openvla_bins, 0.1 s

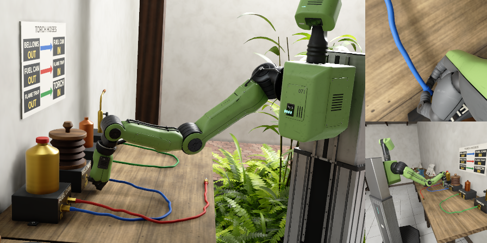R -295 199 1548, -44 43 79, 0 88 -47, 0, tips 19 36 105, 18 57 108, 7 45 63, -10 43 56. Base. Camera 558, 6 -98 -21

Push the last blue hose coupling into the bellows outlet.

125 127 128 128 128 128 0 128 128 128 128 128 128 128 128 128 128 128 128 128 128 128
